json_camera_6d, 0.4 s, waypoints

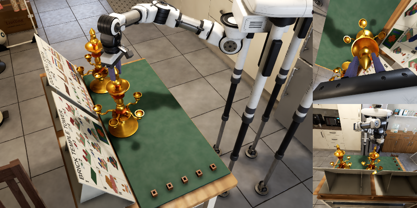R -167 -121 1134, 1 71 71, -37 66 -65, 39. Base. Camera 1058, -1 -71 -71
{"arm": {"position": [-0.167, -0.121, 1.134], "rotation": [0.928, 0.256, -0.269, -0.371, 0.659, -0.654], "gripper": 0.039}, "base": [0.000, 0.000, 0.000]}

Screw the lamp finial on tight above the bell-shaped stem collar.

{"arm": {"position": [-0.167, -0.121, 1.134], "rotation": [0.892, -0.326, 0.313, 0.452, 0.626, -0.635], "gripper": 0.039}, "base": [0.000, 0.000, 0.000]}
